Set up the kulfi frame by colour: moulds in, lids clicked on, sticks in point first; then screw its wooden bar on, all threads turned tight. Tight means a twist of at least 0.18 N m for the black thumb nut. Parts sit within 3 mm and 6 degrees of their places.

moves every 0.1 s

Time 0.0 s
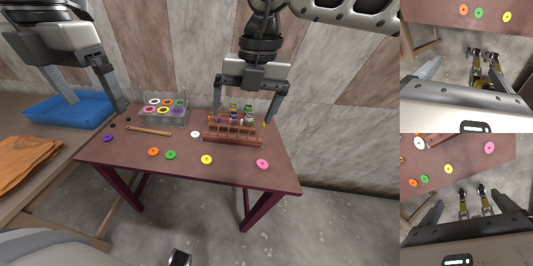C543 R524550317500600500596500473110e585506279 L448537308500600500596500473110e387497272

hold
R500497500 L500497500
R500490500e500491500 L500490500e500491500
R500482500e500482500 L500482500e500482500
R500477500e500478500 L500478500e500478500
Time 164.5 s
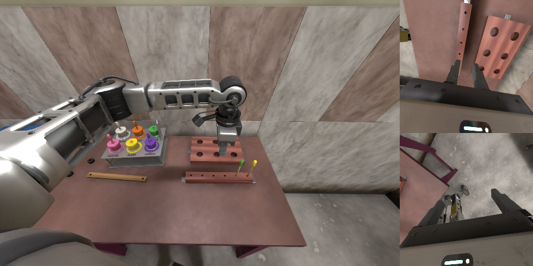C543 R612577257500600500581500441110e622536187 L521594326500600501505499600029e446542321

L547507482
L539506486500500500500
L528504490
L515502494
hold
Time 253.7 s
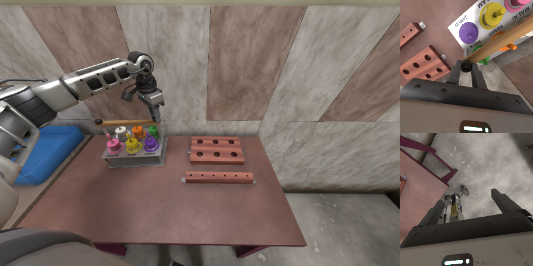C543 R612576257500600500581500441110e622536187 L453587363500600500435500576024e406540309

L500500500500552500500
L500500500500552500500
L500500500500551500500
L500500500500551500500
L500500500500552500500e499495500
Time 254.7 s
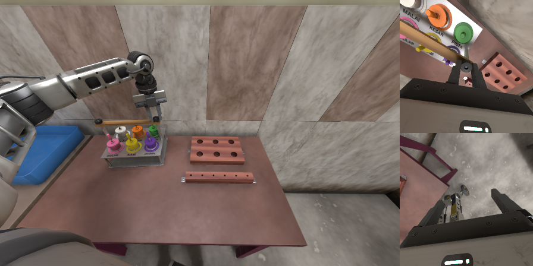C543 R612576257500600500581500441110e622536187 L453587363500600500592500540024e405538309

L500501500500552500500
L500501500500552500500
L500501500500551500500
L500501500500548500500
L500501500500530500500
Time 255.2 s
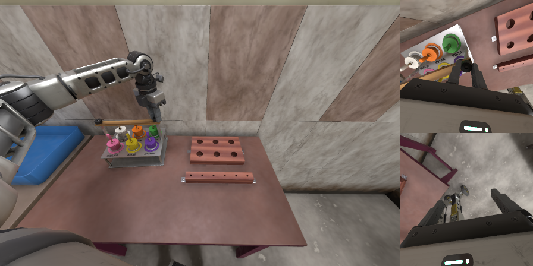C543 R612576257500600500581500441110e622536187 L453587363500600500582500443024e405538309

hold
hold
hold
L500500500500500500511
hold
hold
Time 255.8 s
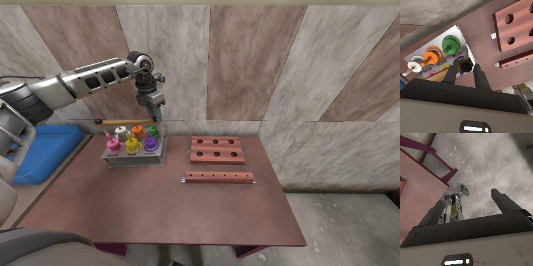C543 R612576257500600500581500441110e622536187 L453587363500600500580500440035e405538309

hold
L500500500500488500500
L500500500500467500500
L500500500500454500500
L501500500500450500500e501497501
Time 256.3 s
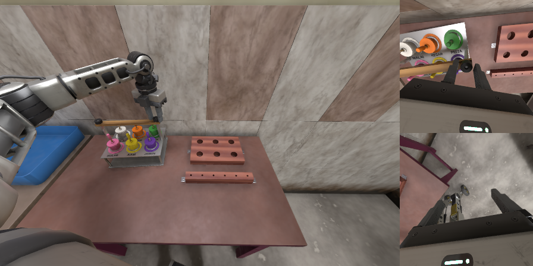C543 R612576257500600500581500441110e622536187 L453588363500600500598500478035e405538309

L500500500500448500500
L500499500500448500500
L500500500500449500500
L500500500500449500500
L500500500500449500500
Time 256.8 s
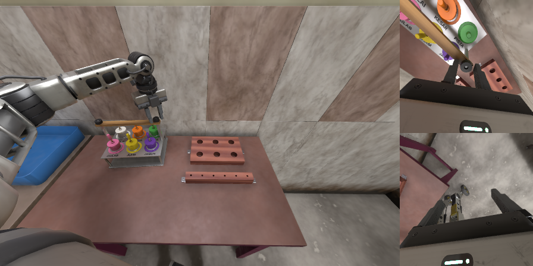C543 R612577257500600500581500441110e622536187 L453588363500600500572500569035e406538309

L500500500500448500500
L500500500500448500500
L500500500500449500500
L500500500500449500500
L500500500500449500500
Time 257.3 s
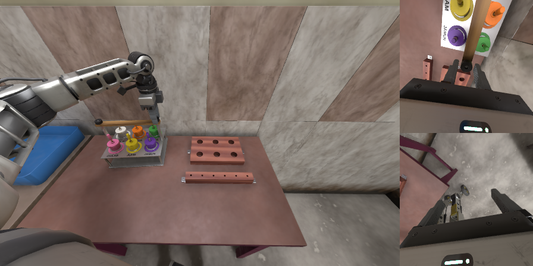C543 R612577257500600500581500441110e622536187 L453588363500600499482501598035e406539309

L500500500500449500500
L500500500500448500500
L500500500500448500500e500499500
L500500500500449500500
L500500500500449500500
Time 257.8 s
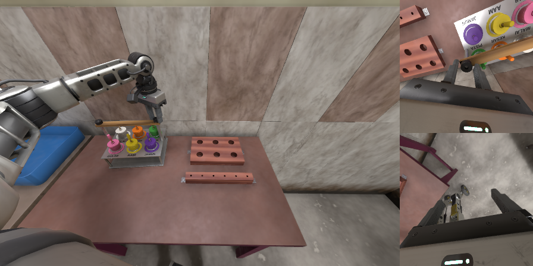C543 R612577257500600500581500441110e622536187 L453588363500600499408500540035e406540309

L500501500500449500500
L500500500500449500500
L500500500500449500500
L500500500500448501500
L500500500500448501500
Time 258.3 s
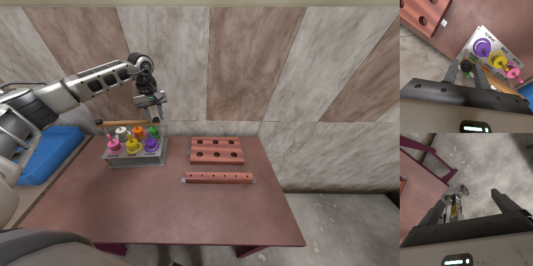C543 R612577257500600500581500441110e622536187 L453588363500600500416500446035e406541309

L500500500500449500500e499497500
L500500500500449500500
L500499500500448500500
L500500500500449500500
L500500500500449500500
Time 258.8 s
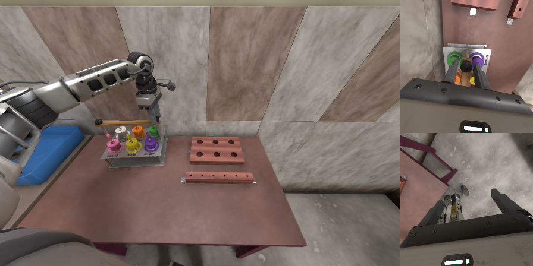C543 R612577257500600500581500441110e622536187 L453588363500600500498500400035e406541309

L500500500500448500500
L500500500500460500500
L500500500500482500500
L500500500500496500500
hold
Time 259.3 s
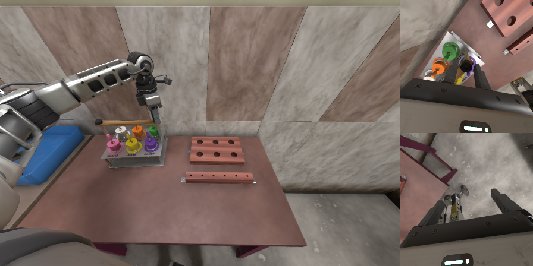C543 R612577257500600500581500441110e622536187 L453588363500600500552500415035e406542309

L500500500500500500478
hold
hold
hold
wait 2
L500500500500522500500
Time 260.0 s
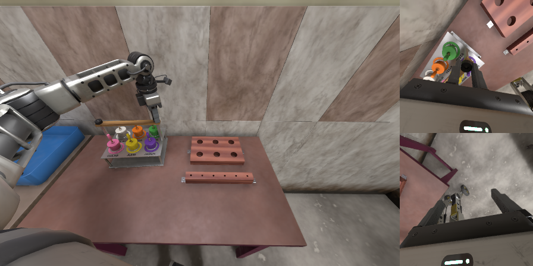C543 R612577257500600500581500441110e622536187 L453588363500600500548500412024e406542309

L500500500500544500500
L500500500500551500500
L500500500500551500500
L500500500500551500500
L500501500500551500500
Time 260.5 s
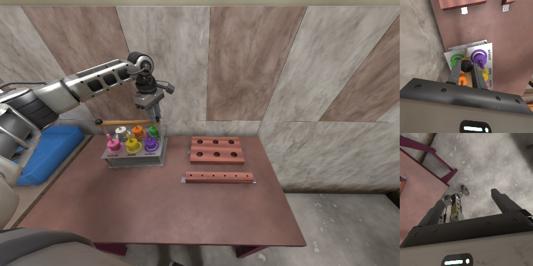C543 R612577257500600500581500441110e622536187 L453588363500600500455500411024e406541309

L500501500500552500500
L500501500500552500500
L500501500500551500500
L500501500500551500500
L500501500500551500500
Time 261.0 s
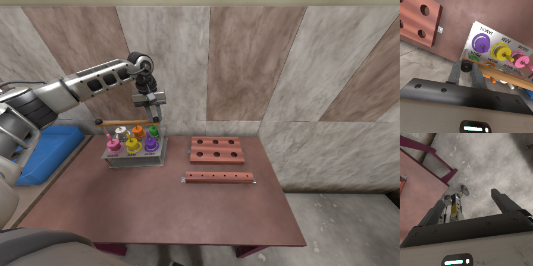C543 R612577257500600500581500441110e622536187 L453588363500600500402500478024e406541309

L500501500500552500500
L500501500500552500500
L500501500500551500500e499495500
L500501500500551500500
L500501500500551500500
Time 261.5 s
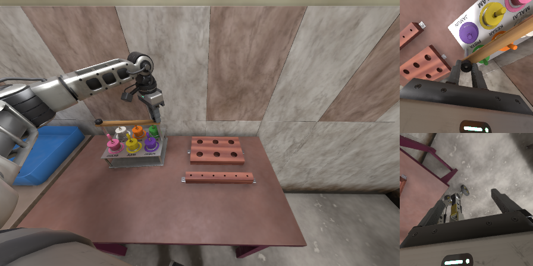C543 R612577257500600500581500441110e622536187 L453588363500600500435500576024e405539309

L500501500500552500500
L500501500500552500500
L500501500500551500500
L500501500500551500500
L500501500500552500500
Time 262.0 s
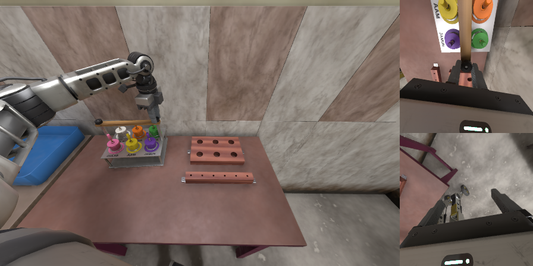C543 R612577257500600500581500441110e622536187 L453588363500600500518500598024e406539309

L500501500500552500500
L500501500500551500500
L500501500500551500500
L500501500500551500500
L500501500500552500500
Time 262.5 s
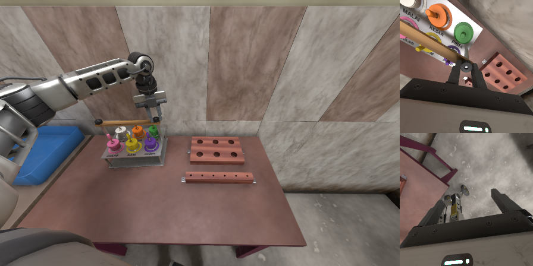C543 R612577257500600500581500441110e622536187 L453588363500600500592500540024e406539309

L500501500500552500500
L500501500500551500500
L500501500500551500500
L500501500500548500500e499495500
L500501500500530500500
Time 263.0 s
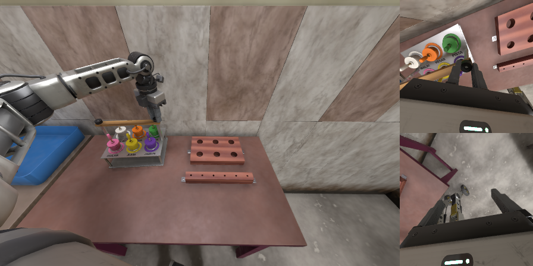C543 R612576257500600500581500441110e622536187 L453588363500600500582500443024e405537309

hold
hold
hold
L500501500500500500511
hold
L500500500
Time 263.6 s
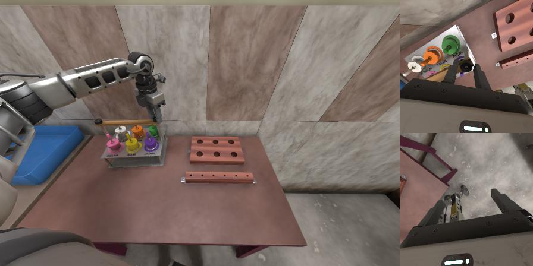C543 R612576257500600500581500441110e622536187 L453588363500600500580500440035e405537309

hold
L500499500500488500500
L500500500500467500500
L500500500500453500500
L500500500500449500500
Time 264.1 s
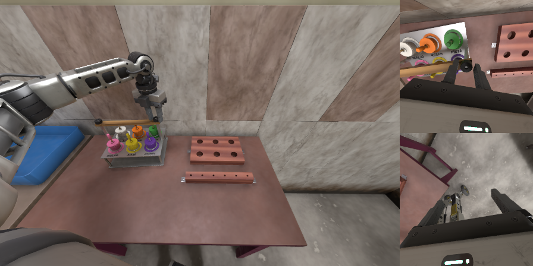C543 R612576257500600500581500441110e622536187 L453588363500600500598500478035e405537309

L500500500500449500500
L500500500500449500500
L500500500500448500500
L500500500500448500500
L500500500500449500500
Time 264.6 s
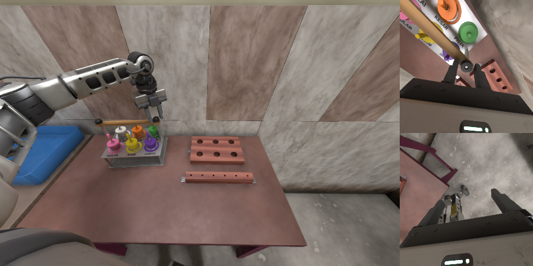C543 R612576257500600500581500441110e622536187 L453588363500600499572501569035e406538309

L500500500500449500500
L500500500500449500500
L500500500500449500500
L500500500500448500500
L500500500500448500500
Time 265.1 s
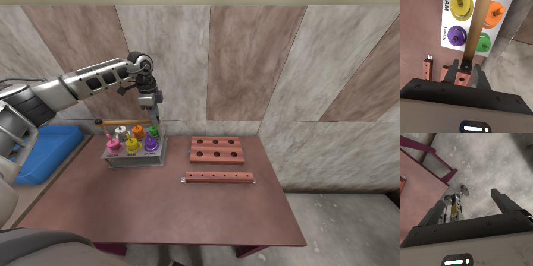C543 R612576257500600500581500441110e622536187 L453588363500600499482501598035e406539309

L500500500500449500500e500499500
L501500500500449500500
L500500500500449501500
L500501500500449501500
L500500500500448500500
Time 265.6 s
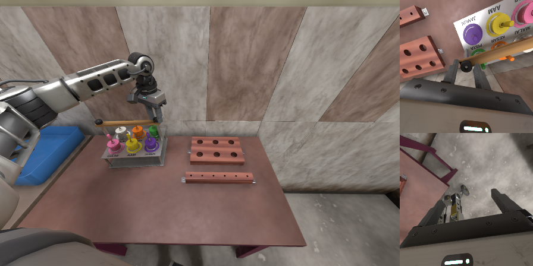C543 R612577257500600500581500441110e622536187 L453588363500600499408500540035e406540309

L500500500500448500500
L500500500500449500500
L500500500500449500500
L500500500500449500500e499497500
L500500500500449500500
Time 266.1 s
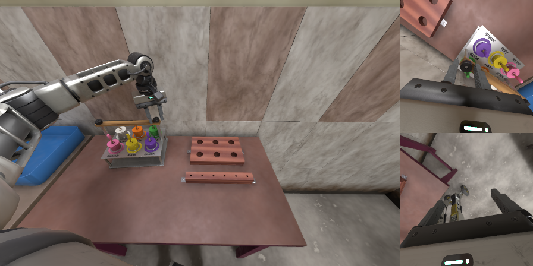C543 R612577257500600500581500441110e622536187 L453588363500600499416500446035e406540309

L500499500500448500500
L500500500500448500500
L500501500500449500500
L500500500500449500500
L500500500500449500500
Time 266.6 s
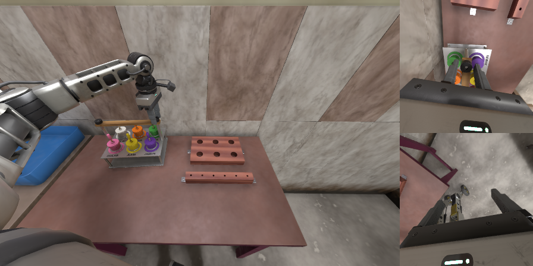C543 R612576257500600500581500441110e622536187 L453588363500600500489500401035e406541308

L500500500499449500500
L500500500499460500500
L500500500500481500500
hold
hold
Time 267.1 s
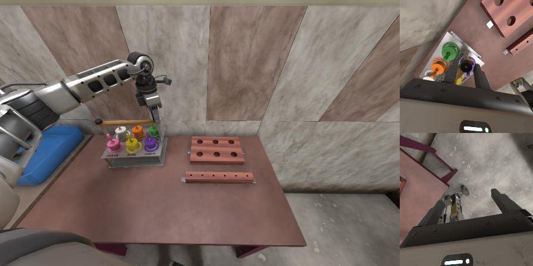C543 R612576257500600500581500441110e622536187 L453588363500600500552500415035e406542309

L500500500500500500478
hold
hold
hold
hold
hold
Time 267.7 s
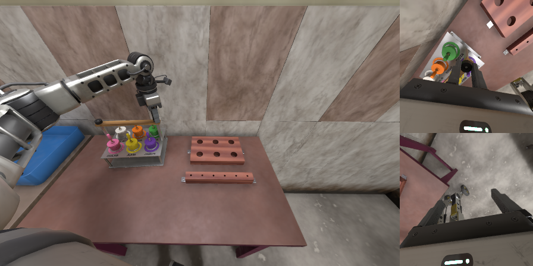C543 R612576257500600500581500441110e622536187 L453588363500600500552500415024e406542309

L500500500500522500500
L500500500500544500500
L500500500500551500500
L500500500500551500500
L500500500500551500500
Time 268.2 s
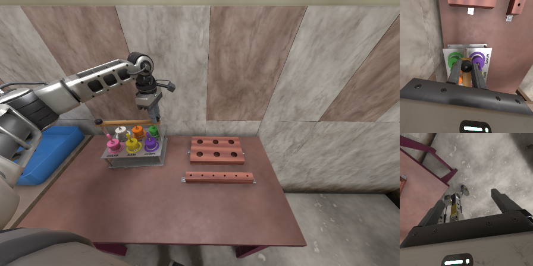C543 R612576257500600500581500441110e622536187 L453588363500600500473500404024e406541309

L500500500500551500500
L500500500500551500500
L500500500500552500500
L500500500500552500500
L500500500500551500500e499494500
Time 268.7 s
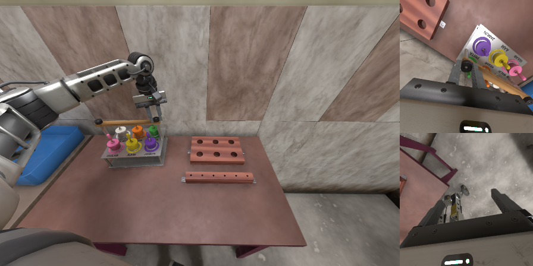C543 R612576257500600500581500441110e622536187 L453588363500600499405500469024e406541309

L500500500500551500500
L500500500500552500500
L500500500500552500500
L500500500500552500500
L500500500500552500500
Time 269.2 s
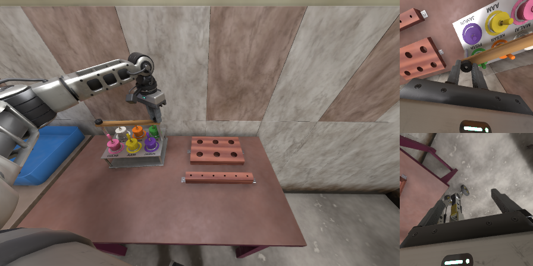C543 R612577257500600500581500441110e622536187 L453588363500600500420500561026e406540309

L500500500500553500500
L500500500500554500500
L500501500500553500500
L500501500500553500500
L500501500500554500500
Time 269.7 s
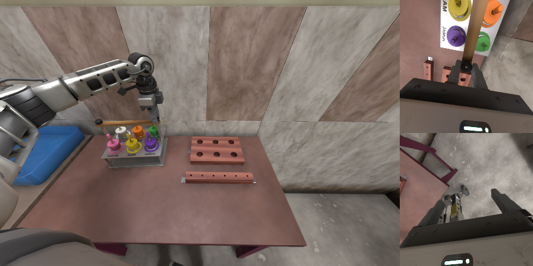C543 R612577257500600500581500441110e622536187 L453588363500600500506500600026e406539309

L500500500500554500500
L500500500500553500500
L500500500500553500500
L500501500500554500500
L500501500500554500500
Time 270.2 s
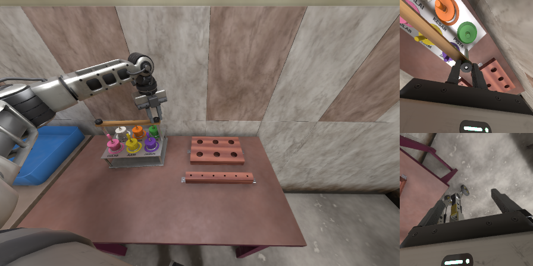C543 R612577257500600500581500441110e622536187 L453588363500600500581500558026e406539309

L500501500500553500500
L500501500500552500500
L500500500500553500500
L500500500500554500500e499494500
L500500500500550500500
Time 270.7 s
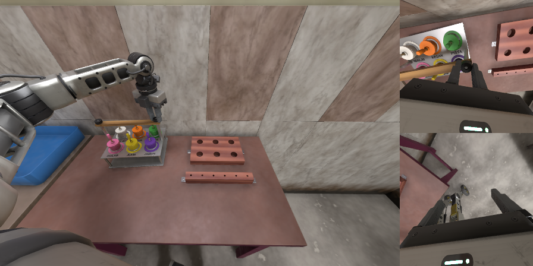C543 R612576257500600500581500441110e622536187 L453588363500600500593500464025e405538309

L500500500500530500500
L500500500500511500500
hold
hold
L500500500500502500514
hold
